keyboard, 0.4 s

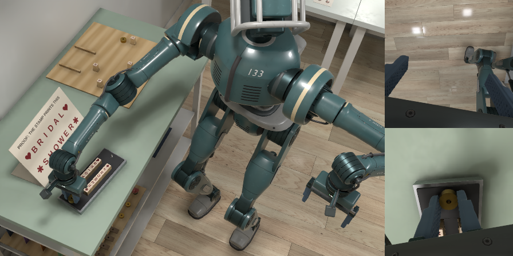R -326 1416 790, -1 100 -1, -92 -1 40, 24. L 417 1155 625, 0 100 0, -78 0 63, 110. Base. Camera 1456, 4 79 61, 100 -5 0

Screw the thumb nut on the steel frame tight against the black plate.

R> s1 e50 l1 x12
